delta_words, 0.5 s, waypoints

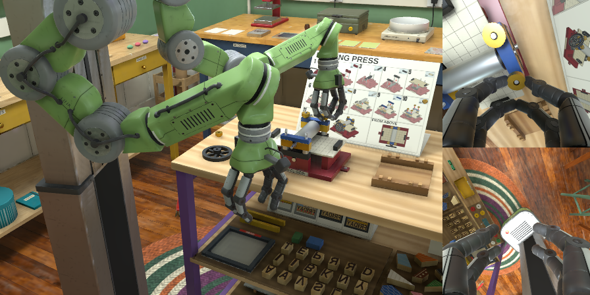R 46 519 809, 0 100 0, -81 0 -59, 48, tips 18 -32 146, 18 32 147, -18 32 146, -18 -32 147. L 313 577 1398, 6 99 -10, 83 0 55, 18, tips 19 17 146, 18 -17 147, -18 -5 142, -18 5 142. Base. Camera 715, -2 43 90, 100 4 0

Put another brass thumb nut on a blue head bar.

R right 0 tipaway 0 open 1t500499500i500500500m500500500r500500500 L left 20 cw 64 close 15t500478489i499532484m500518490r500483490 B500500500
